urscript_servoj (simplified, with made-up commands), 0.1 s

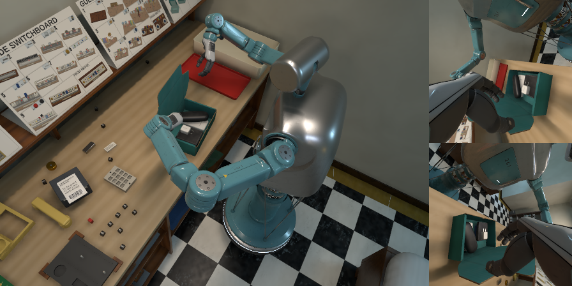R joints 70 34 -31 84 101 -100 -95, 533 -176 1058, 39 33 -86, -64 77 1, 50, tips 15 14 124, 21 80 125, 4 80 125. L joints 122 60 -113 102 140 -51 -99, 509 194 1058, 46 -24 -85, 38 92 -5, 49, tips 15 -15 124, 21 -79 125, 4 -79 125. Torso joints 284. Base. Camera 119 851 2017, 16 -56 -81, -92 -38 8
right: servoj([1.2296, 0.5961, -0.5366, 1.4680, 1.7559, -1.7515, -1.6568])
right: rq_move(121)
right: set_thumb([0.015, 0.014, 0.124])
right: set_index([0.021, 0.080, 0.125])
right: set_middle([0.004, 0.080, 0.125])
left: servoj([2.1316, 1.0390, -1.9719, 1.7751, 2.4469, -0.8873, -1.7199])
left: rq_move(124)
left: set_thumb([0.015, -0.015, 0.124])
left: set_index([0.021, -0.079, 0.125])
left: set_middle([0.004, -0.079, 0.125])
set_torso([0.284])
set_base([0.000, 0.000, 0.0000])

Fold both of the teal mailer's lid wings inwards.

right: servoj([1.3132, 0.5000, -0.5721, 1.2644, 1.7205, -1.7877, -1.8757])
right: rq_move(122)
right: set_middle([0.004, 0.079, 0.125])
left: servoj([2.0105, 0.8556, -1.8580, 1.5232, 2.5064, -1.0197, -1.9805])
left: set_thumb([0.015, -0.016, 0.124])
left: set_middle([0.004, -0.080, 0.125])
set_base([0.000, 0.000, 0.0004])
